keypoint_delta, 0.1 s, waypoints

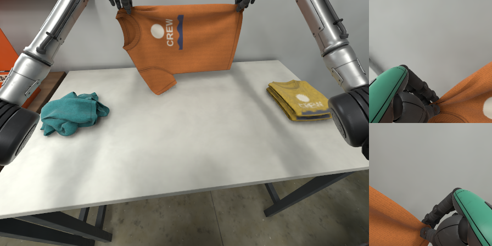R 189 126 660, -9 82 57, -11 -58 81, 0, tips 17 37 125, 22 51 126, 8 50 126, -12 47 122, -28 49 109. L -177 124 607, -7 82 57, 11 58 -81, 0, tips 15 -38 125, 21 -53 126, 3 -52 126, -12 -48 122, -27 -49 109. Base. Head -4 36. Camera 422, 1 74 67, 100 -1 0

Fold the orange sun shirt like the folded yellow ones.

R498468521499494511500493510t503537480i496476488m497489494l500500500 L497468521498493510498491509t505461479i497523488m502511494r500500500l500499500 E499503
